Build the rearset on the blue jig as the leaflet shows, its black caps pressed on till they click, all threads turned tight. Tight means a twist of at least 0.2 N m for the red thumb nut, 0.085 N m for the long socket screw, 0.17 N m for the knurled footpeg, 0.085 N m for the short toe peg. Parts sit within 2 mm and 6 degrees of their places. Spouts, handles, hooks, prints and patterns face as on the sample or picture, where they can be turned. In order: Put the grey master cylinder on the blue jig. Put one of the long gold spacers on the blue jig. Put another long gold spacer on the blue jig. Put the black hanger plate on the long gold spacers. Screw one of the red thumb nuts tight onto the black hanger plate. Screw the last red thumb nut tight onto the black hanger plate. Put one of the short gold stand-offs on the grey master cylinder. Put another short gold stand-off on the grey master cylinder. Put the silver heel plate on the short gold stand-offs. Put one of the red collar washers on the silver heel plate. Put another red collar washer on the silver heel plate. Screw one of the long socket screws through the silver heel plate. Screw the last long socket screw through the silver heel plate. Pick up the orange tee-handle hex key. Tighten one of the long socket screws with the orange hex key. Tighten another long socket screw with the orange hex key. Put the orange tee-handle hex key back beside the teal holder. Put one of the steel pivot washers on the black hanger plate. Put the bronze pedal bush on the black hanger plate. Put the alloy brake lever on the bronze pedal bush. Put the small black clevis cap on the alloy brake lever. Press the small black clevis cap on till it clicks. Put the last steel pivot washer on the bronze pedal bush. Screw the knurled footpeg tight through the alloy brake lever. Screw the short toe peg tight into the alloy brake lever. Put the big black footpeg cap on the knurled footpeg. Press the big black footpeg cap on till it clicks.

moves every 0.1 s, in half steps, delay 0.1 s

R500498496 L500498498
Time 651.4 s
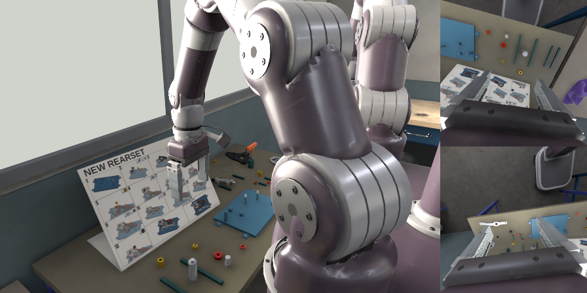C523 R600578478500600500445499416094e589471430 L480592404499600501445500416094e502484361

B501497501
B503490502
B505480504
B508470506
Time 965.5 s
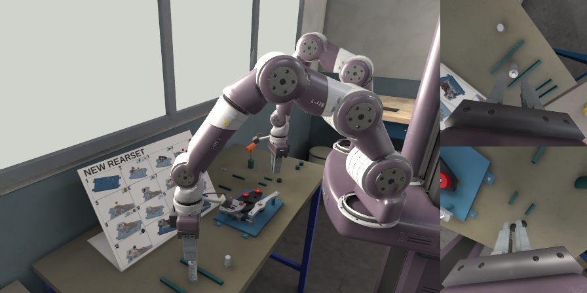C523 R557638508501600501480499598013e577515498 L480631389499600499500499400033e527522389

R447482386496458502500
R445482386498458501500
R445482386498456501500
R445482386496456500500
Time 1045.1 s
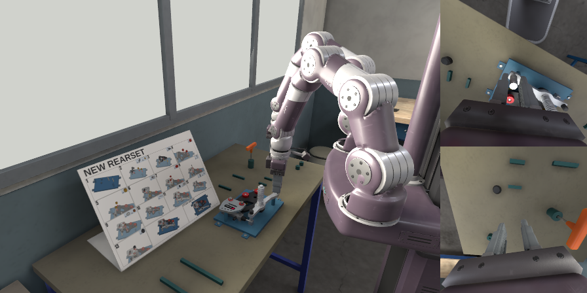C523 R564633538500600499406500533033e587515513 L552637476500600501479501402025e566522440

L501498497500382500500
L501498497500382500500
L499498498500382500500
L499498498501390502475
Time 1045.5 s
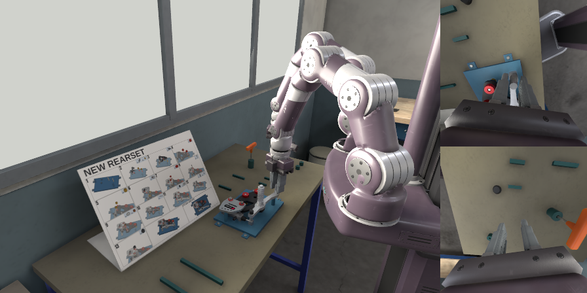C523 R564633538500600499406500533033e587515513 L552637476500600500562500421025e566522440

L502498499501432502500
hold
L502498499502496499500
L502498499502508499500
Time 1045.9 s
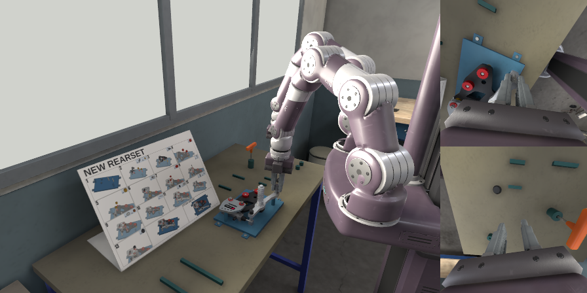C523 R564633538500600499406500533033e587515513 L552637475500600500593501463015e566522440

L502498499500550500500
L502498499500594500500
L502498499502614499500
L502498499502618499500
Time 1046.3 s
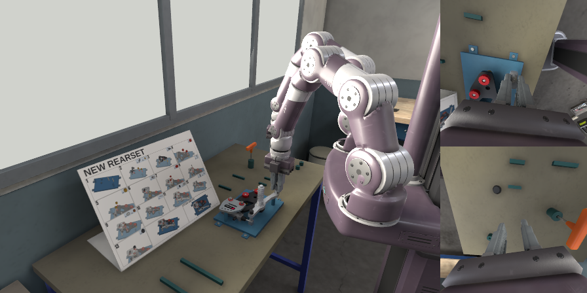C523 R564633538500600499406500533033e587515513 L552637475500600500574501433014e566522440

L502500499500618500500
L502500499500616500500
L502498499502618499500
L502498499502618499500
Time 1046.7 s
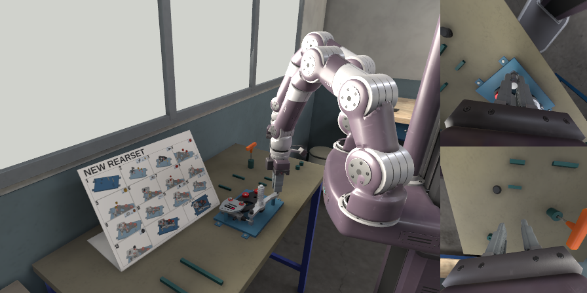C523 R564633538500600499406500533033e587515513 L552637476500600500496500400014e566522440

L501498497500618500500
L501498497500616500500
L501500497502616499500
L501500497502618499500
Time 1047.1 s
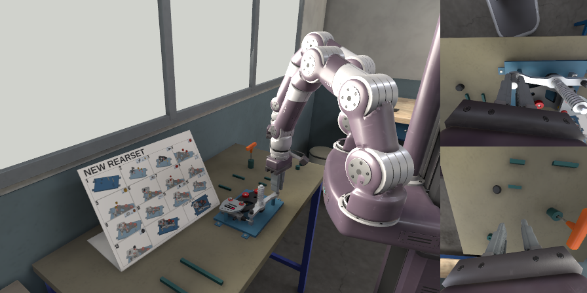C523 R564633539500600499406500533033e587515513 L552637476500600500421500439014e566522440

L501498497500618500500
L501498497500618500500
L501498497502618499500
L501498497503618501500
